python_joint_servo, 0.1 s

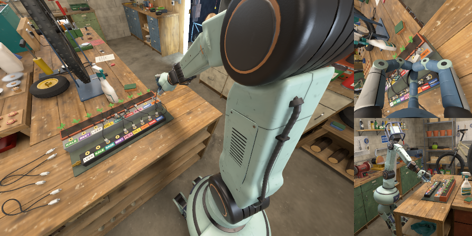R joints 18 5 119 84 21 76, 540 -88 1098, 74 11 -67, -65 -18 -74, 1, tips 0 -9 132, 6 3 129, -7 6 132. Torso joints 267. Base. Camera 33 165 1510, 50 -37 -78, -60 -80 0
arm.servo_j([0.310, 0.081, 2.085, 1.464, 0.362, 1.321])
arm.gripper.move(0.001)
arm.move_thumb(0.000, -0.009, 0.132)
arm.move_index(0.006, 0.003, 0.129)
arm.move_middle(-0.007, 0.006, 0.132)
torso.move(0.267)
base.move(0.000, 0.000, 0.000)

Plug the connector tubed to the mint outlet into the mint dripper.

arm.servo_j([0.329, 0.197, 1.917, 1.287, 0.613, 1.613])
arm.gripper.move(0.000)
arm.move_thumb(0.000, 0.001, 0.125)
arm.move_index(-0.003, -0.002, 0.123)
arm.move_middle(0.006, -0.004, 0.121)
